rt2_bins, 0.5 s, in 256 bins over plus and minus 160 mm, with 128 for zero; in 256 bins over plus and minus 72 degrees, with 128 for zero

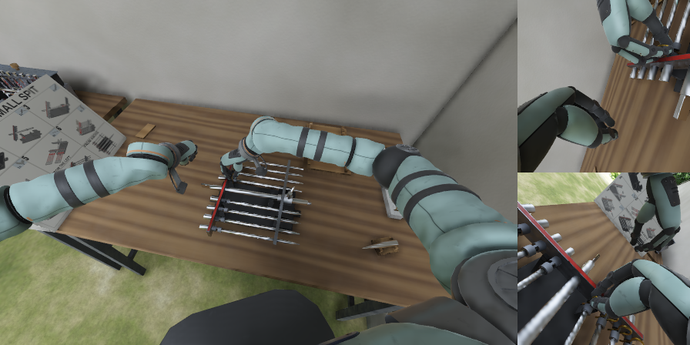R 514 -54 99, 2 0 -100, 41 91 0, 0, tips 15 36 104, 20 46 105, 3 45 105. L 568 68 146, 39 14 -91, -70 69 -19, 3, tips 13 -32 105, 18 -47 105, 3 -47 105. Base. Camera 112 -21 613, 60 -17 -78, -25 -97 2

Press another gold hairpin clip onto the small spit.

0 128 128 133 128 128 128 255 126 118 134 128 134 132 128 130 129 128 128 128 128 128 128 245 128 128 128 128 128 128 128 128 128 128 128 128
